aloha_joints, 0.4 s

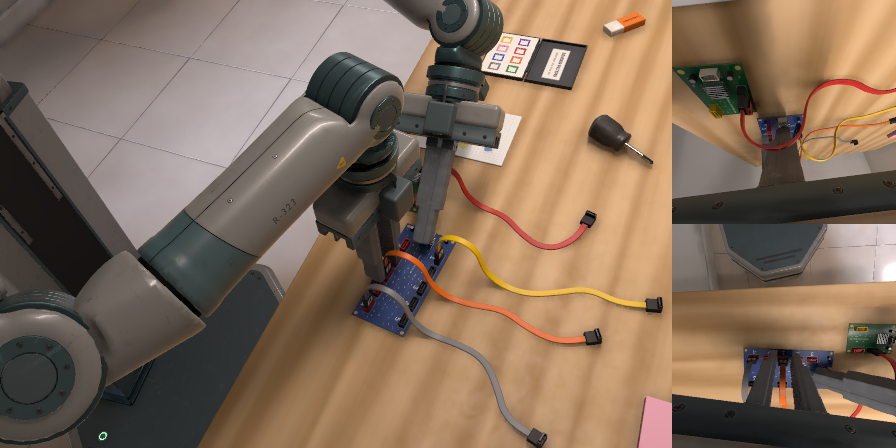R joints 40 16 -64 93 42 -98 82, 529 -42 32, 0 0 -100, 34 94 0, 22. L joints 33 24 -51 76 87 -62 -74, 569 11 27, -7 -75 -65, 99 -10 2, 0. Torso joints 886. Camera 694 -451 683, -29 55 -79, 95 28 -15
[0.580, 0.412, -0.893, 1.328, 1.510, -1.088, -1.293, 0.00, 0.697, 0.279, -1.110, 1.627, 0.737, -1.709, 1.434, 0.17, 0.886]

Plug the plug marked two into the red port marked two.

[0.578, 0.401, -0.915, 1.299, 1.478, -1.086, -1.286, 0.00, 0.629, 0.230, -0.991, 1.612, 0.649, -1.773, 1.829, 0.17, 0.885]
